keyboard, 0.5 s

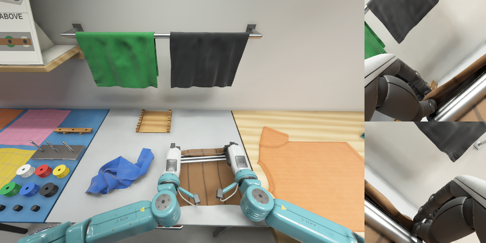R 183 495 321, 0 74 67, 1 -67 74, 0, tips 16 40 123, 22 51 125, 4 50 124. L -24 495 308, 1 74 67, 0 67 -74, 0, tips 16 -43 122, 20 -57 125, 5 -57 124. Base. Head 0 45. Camera 1290, 0 71 71, 100 0 0

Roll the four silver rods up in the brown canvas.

R> d1 f1 s5 thumb -1 -5 1 index 1 4 1 middle 0 3 0 L> f1 s5 thumb -1 4 2 index 0 -3 1 middle 0 -2 1
